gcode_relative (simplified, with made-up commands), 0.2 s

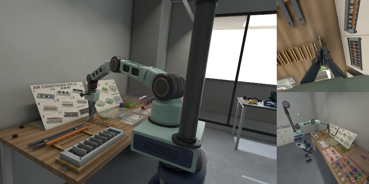R 675 -240 804, 1 0 -100, 100 -2 1, 2. Base. Camera -138 610 1211, 44 -88 -17, -88 -46 8

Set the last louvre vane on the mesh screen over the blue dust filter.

G91 G1 X0.0 Y0.0 Z3.0 A0.0 B0.0 C0.0 S0.0
